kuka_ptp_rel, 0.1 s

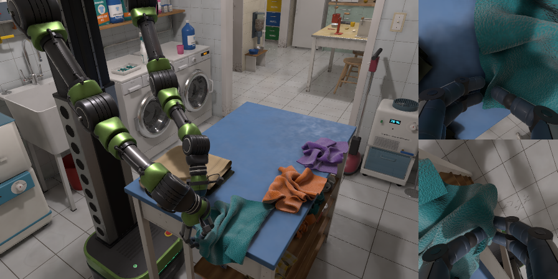R joints 9 39 35 42 -67 92, 692 -245 901, 0 0 -100, -42 -91 0, 1, tips 0 -8 141, 12 11 144, -12 10 144. L joints -30 31 46 20 -39 149, 601 -109 875, 0 0 -100, 65 -76 0, 8, tips 0 12 140, 12 -13 143, -12 -14 142. Torso joints 780. Base. Camera 1110 -743 1638, -51 70 -51, 82 57 -3

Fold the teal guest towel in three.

R: PTP_REL {A1 0.01, A2 0.04, A3 -0.11, A4 0.02, A5 0.04, A6 -0.05}
R: GRIP(0.0)
L: PTP_REL {A1 -0.01, A2 0.02, A3 -0.06, A4 0.00, A5 0.03, A6 0.00}
L: GRIP(7.7)
L: SET_thumb({thumb_x 0.0, thumb_y 1.7, thumb_z 1.1})
L: SET_middle({middle_x 0.0, middle_y -1.4, middle_z 0.6})
